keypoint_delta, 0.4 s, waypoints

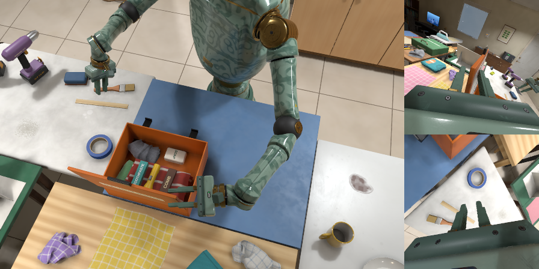R -426 1158 835, -18 94 -30, -64 -34 -69, 22. L -105 988 327, -100 5 -3, -4 -16 99, 29. Base. Camera 1368, -2 88 48, 100 2 0

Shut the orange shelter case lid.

R500500500 L504501508501498504497491515 B500500500
